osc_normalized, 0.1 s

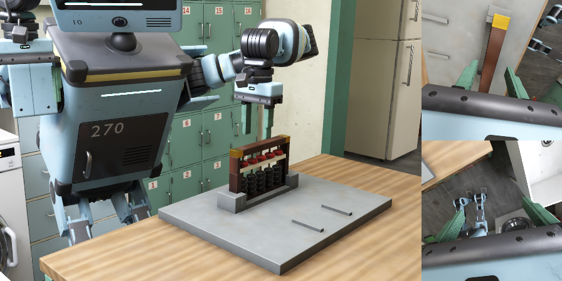R 314 -296 300, 0 0 -100, 0 -100 0, 110. L 460 192 197, 0 -1 -100, -98 -21 0, 52. Base. Camera 1325 -510 476, -81 53 -26, 55 84 1

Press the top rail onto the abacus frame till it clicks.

[0.000, 0.000, 0.000, 0.000, 0.000, 0.000, -1.00, -0.051, 0.016, 0.099, 0.000, 0.000, 0.000, 0.05, 0.000, 0.000, 0.000]
